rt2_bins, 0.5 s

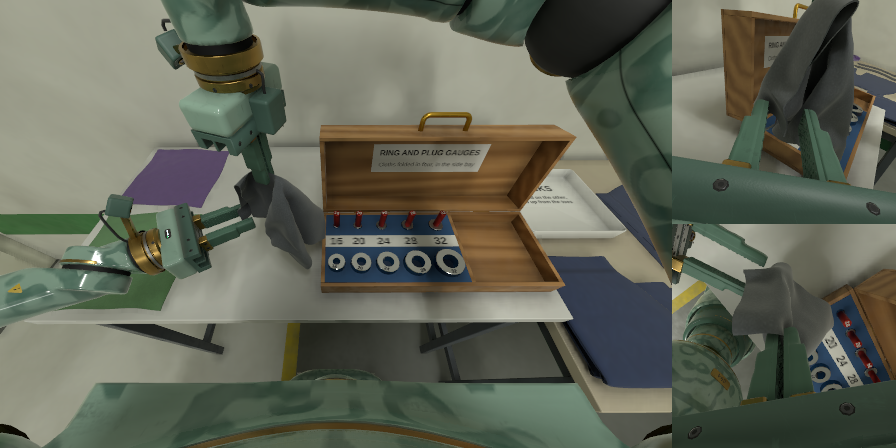R 396 105 260, -1 1 -100, 95 -32 -1, 2. L 384 160 170, 50 -86 -4, -86 -50 1, 27. Base. Head 0 54. Camera 149 0 479, 58 0 -81, 0 -100 0

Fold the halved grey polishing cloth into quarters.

0 128 128 128 128 128 128 244 128 128 128 128 128 128 255 128 128 128 128 128
